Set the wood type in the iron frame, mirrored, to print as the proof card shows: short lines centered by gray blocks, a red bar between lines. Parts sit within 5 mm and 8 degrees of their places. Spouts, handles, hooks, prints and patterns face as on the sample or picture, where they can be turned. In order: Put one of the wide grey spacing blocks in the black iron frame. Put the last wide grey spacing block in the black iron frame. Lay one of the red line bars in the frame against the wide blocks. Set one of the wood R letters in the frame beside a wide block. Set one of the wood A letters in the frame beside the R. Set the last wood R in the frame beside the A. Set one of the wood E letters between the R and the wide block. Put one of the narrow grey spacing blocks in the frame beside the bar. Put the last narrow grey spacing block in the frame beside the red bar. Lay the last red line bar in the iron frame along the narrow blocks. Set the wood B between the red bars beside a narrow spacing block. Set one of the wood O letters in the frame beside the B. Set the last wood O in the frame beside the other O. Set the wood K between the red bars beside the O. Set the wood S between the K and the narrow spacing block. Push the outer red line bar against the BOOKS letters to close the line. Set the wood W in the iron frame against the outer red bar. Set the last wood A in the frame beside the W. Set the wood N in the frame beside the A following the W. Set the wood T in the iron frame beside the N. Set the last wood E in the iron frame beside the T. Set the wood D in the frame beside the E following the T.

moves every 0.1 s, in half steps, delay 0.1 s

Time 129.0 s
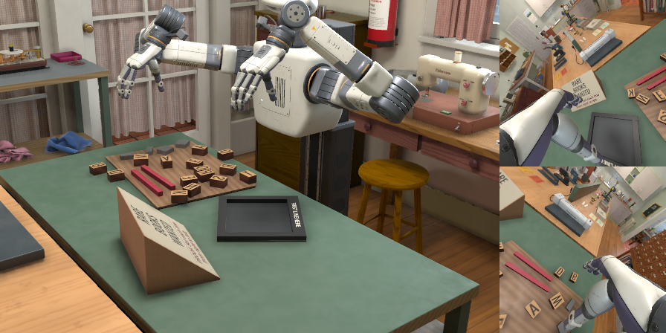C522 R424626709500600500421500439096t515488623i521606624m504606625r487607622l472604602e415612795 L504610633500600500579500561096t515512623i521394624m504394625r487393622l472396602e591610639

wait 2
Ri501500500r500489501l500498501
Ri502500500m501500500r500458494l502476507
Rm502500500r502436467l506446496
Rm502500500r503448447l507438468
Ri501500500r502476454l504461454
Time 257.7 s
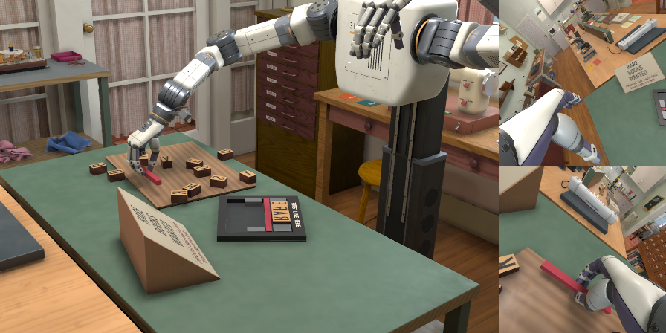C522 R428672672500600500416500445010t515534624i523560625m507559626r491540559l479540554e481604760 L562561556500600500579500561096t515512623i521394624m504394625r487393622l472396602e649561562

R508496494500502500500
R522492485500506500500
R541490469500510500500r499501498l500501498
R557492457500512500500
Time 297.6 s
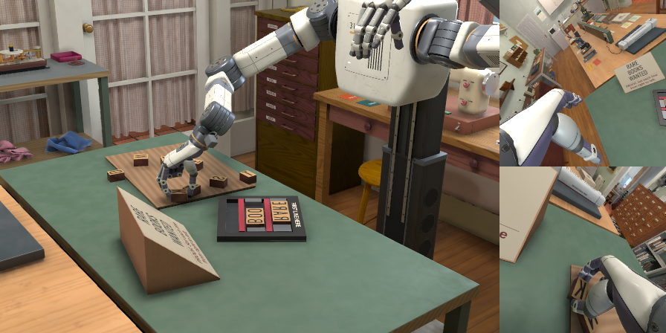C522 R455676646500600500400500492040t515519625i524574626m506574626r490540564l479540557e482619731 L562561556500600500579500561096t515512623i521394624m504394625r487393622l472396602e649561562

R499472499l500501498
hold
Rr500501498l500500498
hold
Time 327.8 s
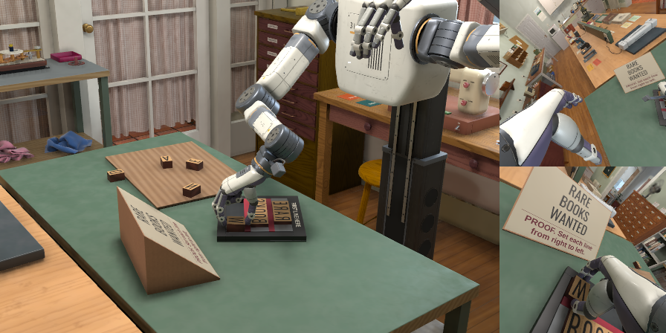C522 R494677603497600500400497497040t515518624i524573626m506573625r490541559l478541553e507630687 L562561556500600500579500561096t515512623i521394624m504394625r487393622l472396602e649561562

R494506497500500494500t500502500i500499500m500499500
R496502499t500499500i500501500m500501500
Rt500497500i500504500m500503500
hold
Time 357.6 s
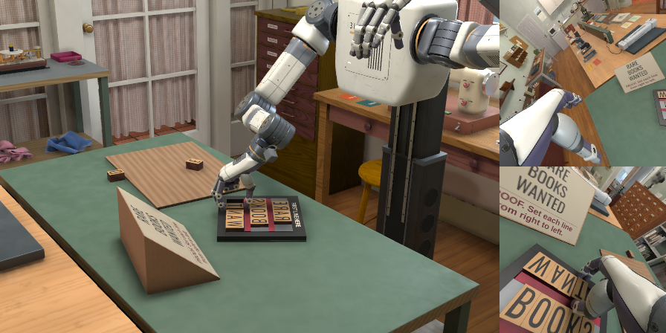C522 R492677626500600500400500498042t515517624i524574626m507575625r491541559l479540553e505641709 L562561556500600500579500561096t515512623i521394624m504394625r487393622l472396602e649561562

hold
hold
hold
R500498500
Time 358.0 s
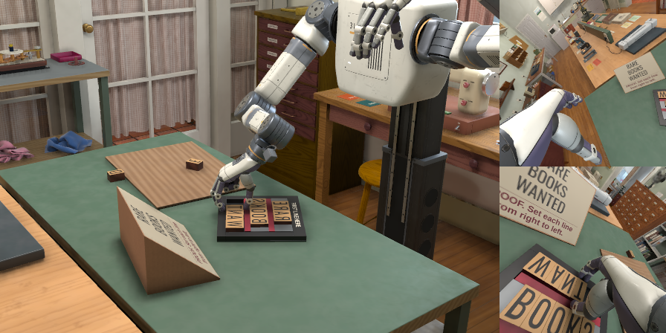C522 R492677626500600500400500498045t515516624i524576626m507577625r491540559l479540553e505641709 L562561556500600500579500561096t515512623i521394624m504394625r487393622l472396602e649561562

hold
hold
R499500499
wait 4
R500494500
R500488500
R500482500i500501500
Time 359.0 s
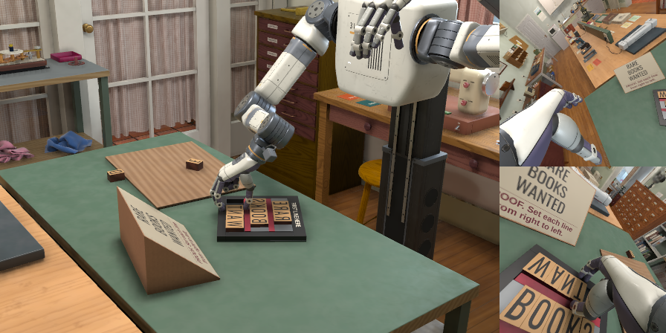C522 R492677626500600500400500498046t515516624i524576626m507577625r491540559l479540553e505641709 L562561556500600500579500561096t515512623i521394624m504394625r487393622l472396602e649561562

R499480504t500498500i500504500m500503500r500500503l500499503
R494478516500502500500r500500504l500499504
R486480533500506500500l500499503e484494524
R476482557500512500500r499501503l500500502e480496544
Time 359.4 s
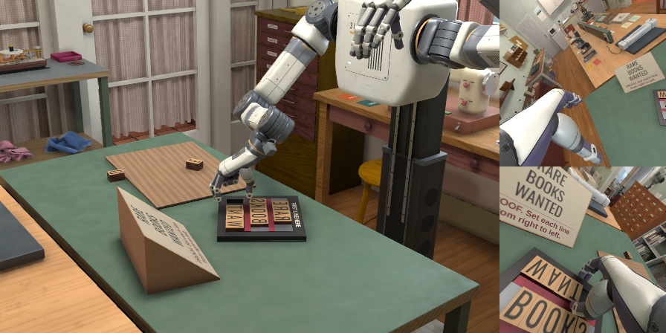C522 R491673627500600500400500498049t515515624i524579626m507579625r491540561l479539555e504640709 L562561556500600500579500561096t515512623i521394624m504394625r487393622l472396602e649561562

R469486577500514500500t500499500r499500502l500500502e478498561
R460490596500518500500r500500502e480500579
R455492607500520500500r500500502l500500502
R453494613501520499500
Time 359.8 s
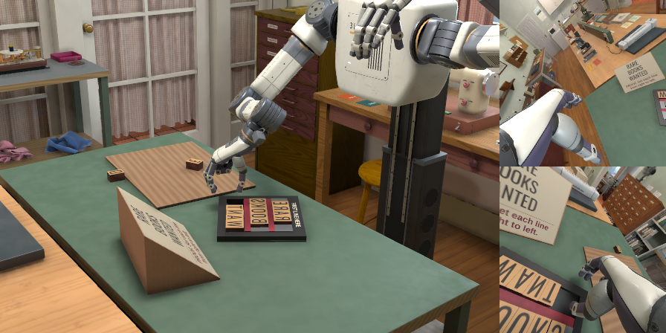C522 R486670641500600499400500507051t515514624i524580626m507580625r490540564l478539558e500639720 L562561556500600500579500561096t515512623i521394624m504394625r487393622l472396602e649561562

R454494615503520500500r500500501
R454496615501520501500e490484598
R453498613500522500500e494478599
R453500613500522500500e497474599
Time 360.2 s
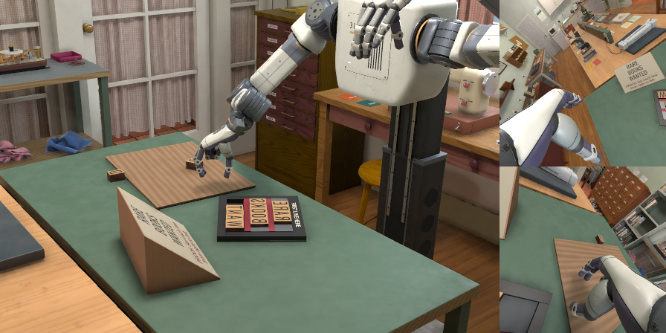C522 R477669663500600500402500521051t515514624i524580626m507580625r490541566l478539559e498638739 L562561556500600500579500561096t515512623i521394624m504394625r487393622l472396602e649561562

R454504615500522500500e503470599
R454506612500520500500
R455508610501520499500
R460508596503518500500
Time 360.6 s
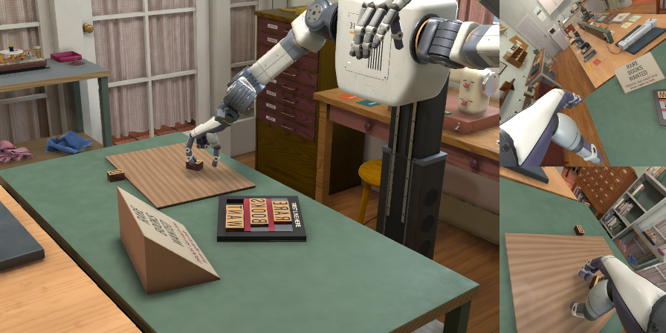C522 R468670685500600499406500535051t515514624i524580626m507580625r490541566l478539559e499632759 L562561556500600500579500561096t515512623i521394624m504394625r487393622l472396602e649561562

R468508578501514501500
R478506555501510501500
R485504535500506500500
R492502517500504500500
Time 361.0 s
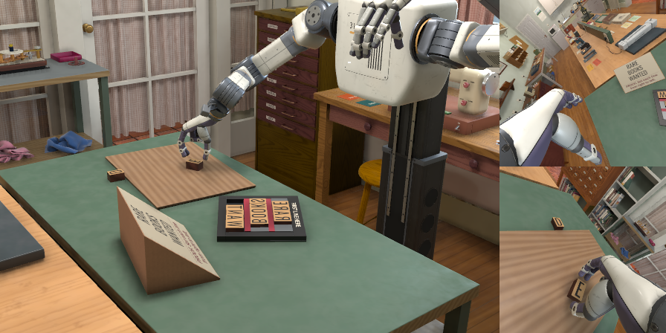C522 R461671702500600500410500544051t515514624i524580626m507580625r490541566l478539559e501626772 L562561556500600500579500561096t515512623i521394624m504394625r487393622l472396602e649561562

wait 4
R500500500
hold
hold
R500512500
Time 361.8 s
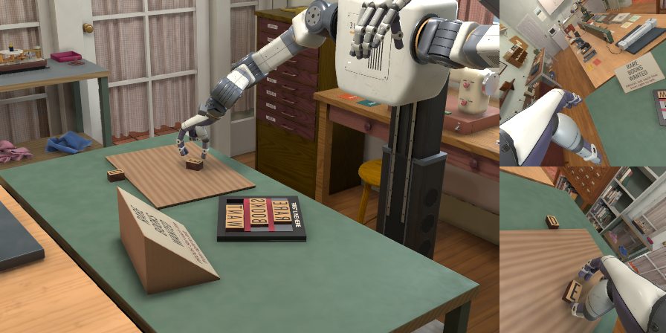C522 R460671704500600500411500546051t515514624i524580626m507580625r490541566l478539559e501625774 L562561556500600500579500561096t515512623i521394624m504394625r487393622l472396602e649561562

R500524500
R500530500
R499528499t500505500i500495500m500495500
R499520499
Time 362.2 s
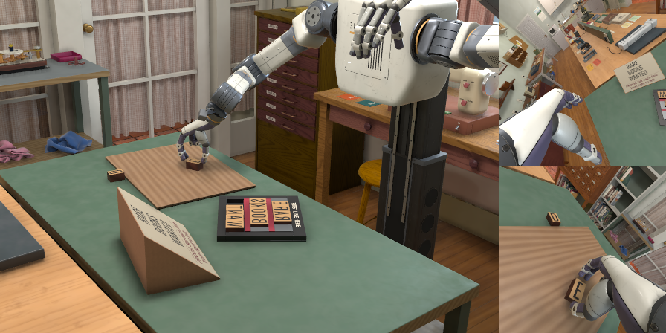C522 R460675704500600500411500546051t515514624i524580626m507580625r490541566l478539559e502626774 L562561556500600500579500561096t515512623i521394624m504394625r487393622l472396602e649561562

R500510500i500495500m500495500
Rt500504500i500494500m500495500
Rt500504500i500494500m500495500
R500502500t499500500i499499500m500499500
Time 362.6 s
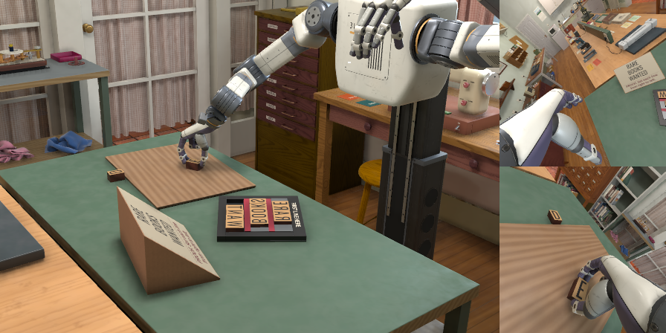C522 R460677704500600500411500546041t515518624i524574626m507574625r490541566l478539559e502627773 L562561556500600500579500561096t515512623i521394624m504394625r487393622l472396602e649561562

R500500500t500505499i499498499m499499499r500500499l501500499
R500490500t500507499r500500497l501500497e493492502
R500478500t501508499i500497499m500497499
R500466500r500500497
R500462500i500496500r500500497l500500498
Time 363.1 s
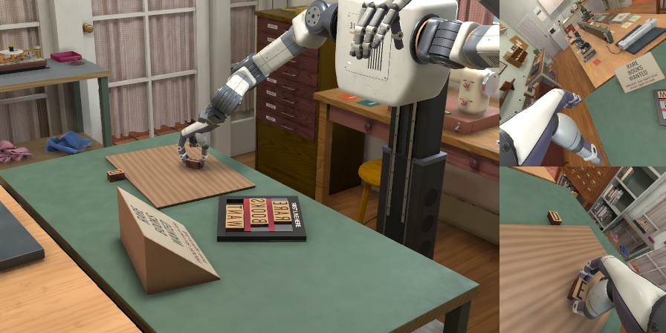C522 R460676704500600500411500546040t515519624i524574625m506574625r490540564l479539557e502626774 L562561556500600500579500561096t515512623i521394624m504394625r487393622l472396602e649561562

R500472500l500501498
Rr500501497
hold
hold
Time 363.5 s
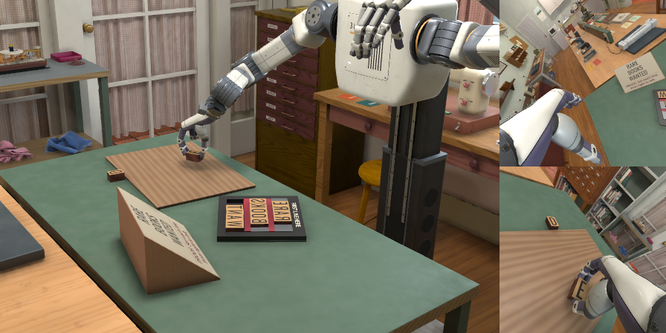C522 R460670704500600500411500546040t515519624i524573626m507574625r490541561l479540555e500625774 L562561556500600500579500561096t515512623i521394624m504394625r487393622l472396602e648561562

R505496486500496500500
R514492469500494500500
R525490448501490501500t500506499l500501499
R533492430501486501500
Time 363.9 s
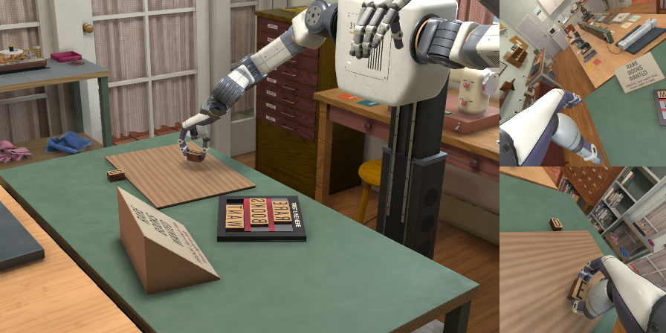C522 R461669700500600500410500543040t515519624i524573626m507574625r490541560l479540554e500626772 L562561556500600500579500561096t515512623i521394624m504394625r487393622l472396602e648561562

R540494413502482504500
R546496404500480503500e491532423
R547498400500478503500e491530417
R547498400500478503500e494526414
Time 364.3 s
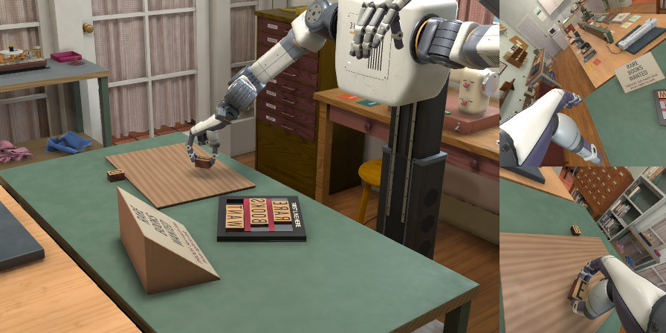C522 R471668681497600501405497530040t515518624i524573626m507574625r490541559l478541554e498634755 L562561556500600500579500561096t515512623i521394624m504394625r487393622l472396602e649561562

R547500400502478504500e499526411
R548500398502478504500e502522408
R548502398500480503500e505518410
R548500398500480503500e508514410
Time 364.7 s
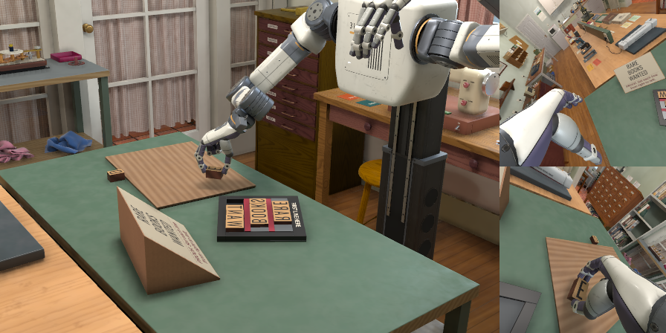C522 R478668663495600502402495518040t515518624i524573626m507574625r490541559l478541554e498638742 L562561556500600500579500561096t515512623i521394624m504394625r487393622l472396602e648561562

R548500398499478504500e511510413
R547502402499478504500e512506417
R541504416499482501500e513502431
R533506430499486501500e514500443
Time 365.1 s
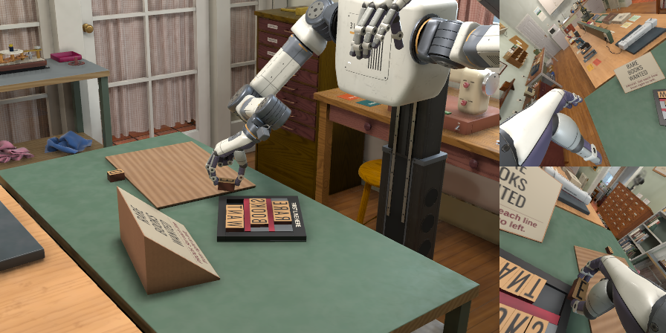C522 R488669644492600501400492504040t515518624i524573626m507574625r490541559l478541554e500640725 L562561556500600500579500561096t515512623i521394624m504394625r487393622l472396602e648561562

R524510452499490501500e511502461
R515512468499492501500
R506520484
R503526494
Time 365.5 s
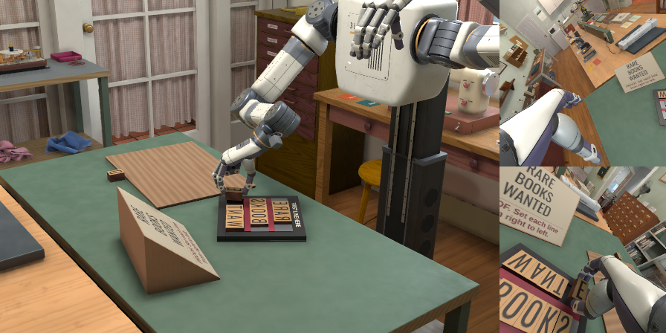C522 R492671635491600500400491497040t515518624i524573626m507574625r490541559l478541554e502640716 L562561556500600500579500561096t515512623i521394624m504394625r487393622l472396602e649561562

R503526500
R503518500
R504510498
R507508498
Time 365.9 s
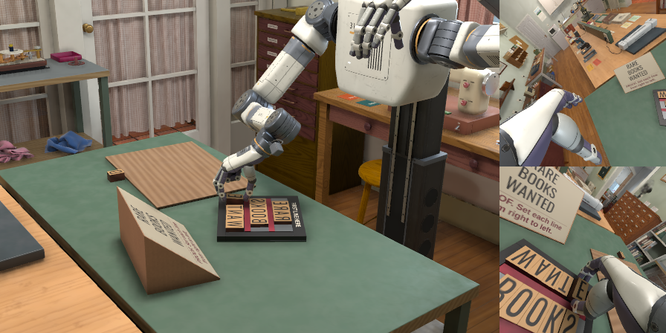C522 R492675634491600500400491497040t515518624i524573626m507574625r490541559l478541554e503641716 L562561556500600500579500561096t515512623i521394624m504394625r487393622l472396602e648561562

R503508497501500493500
R496508496501500487500
R493508496499500486500
R493508496501500490500t501505500i500497500m500498500
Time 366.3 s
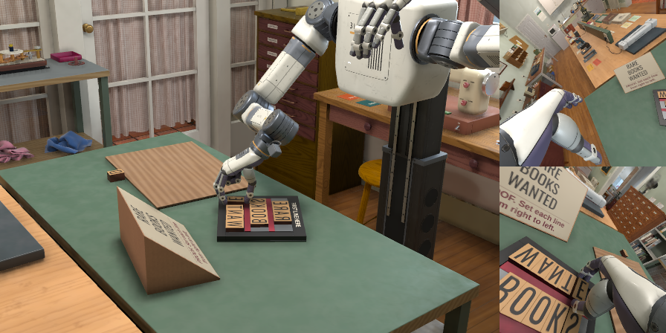C522 R493676634497600500400497497040t515518624i524573626m507574625r490541559l478541554e504642716 L562561556500600500579500561096t515512623i521394624m504394625r487393622l472396602e648561562

Rt500502500i500499500m500499500
R497502497t500499500i500501500m500501500
Rt500497500i500503500m500503500
Ri500503500m500503500
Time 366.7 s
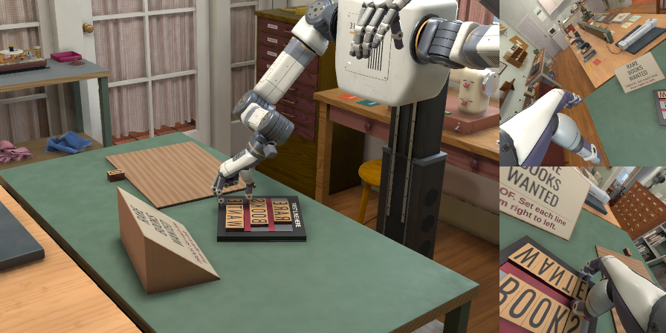C522 R492677633500600500400500497042t515517624i524574626m507574625r490541559l478541554e504642716 L562561556500600500579500561096t515512623i521394624m504394625r487393622l472396602e649561562

hold
Ri500503500r500500501l500499501
Rt500501500m500501500r500499503
Ri500501500r500498503l500500502
Rr500498503l500500502
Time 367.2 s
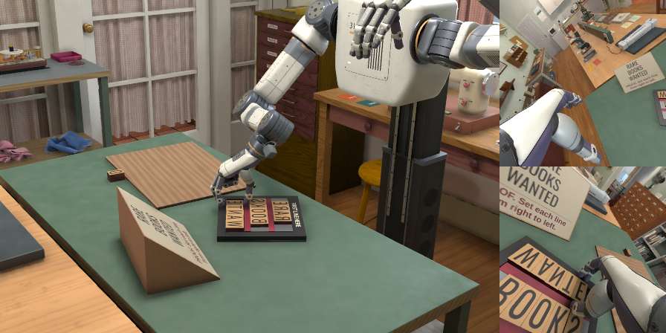C522 R492677633500600500400500497047t515515624i524578626m507577625r490541560l478540554e504642715 L562561556500600500579500561096t515512623i521394624m504394625r487393622l472396602e649561562

R499500501r500500502
Rr500500502l500500502
hold
Rr500500502l501499503
R499500499l501499502
